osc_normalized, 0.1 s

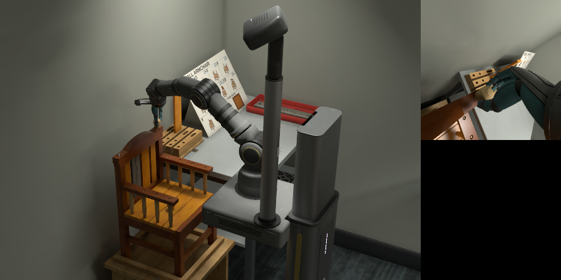R 609 -199 526, 0 1 -100, 46 -89 -1, 32, tips 14 16 105, 19 61 106, 3 59 105. Base. Camera -819 1865 1782, 44 -76 -47, -87 -50 0

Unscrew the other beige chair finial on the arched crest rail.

[0.001, -0.004, 0.001, -0.009, -0.007, -0.231, 0.22, -0.006, 0.000, 0.000, -0.006, -0.006, 0.000, 0.000, 0.010, 0.006, 0.000, 0.000, 0.000]
